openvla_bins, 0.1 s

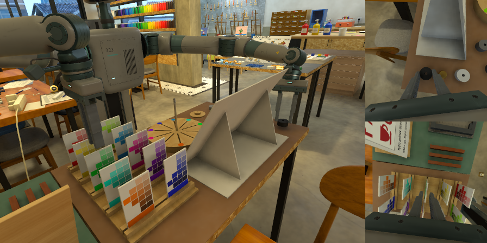R -224 50 542, 5 90 43, -71 -27 65, 21. L 426 -9 883, -13 99 11, -87 -16 47, 40. Base. Camera 431, -6 -90 -43

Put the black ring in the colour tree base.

128 128 128 128 128 128 42 117 113 130 128 128 128 61 128 128 128
